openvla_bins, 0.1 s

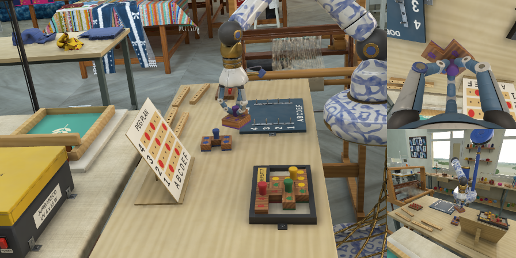R 137 -61 1580, 11 90 41, -48 41 -77, 12, tips 0 -12 144, 13 6 144, -13 7 144. Base. Camera 727, -10 -91 -40

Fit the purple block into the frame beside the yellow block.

137 135 109 130 150 138 23 128 128 128 128 128 128 128 128 128 128 128 128
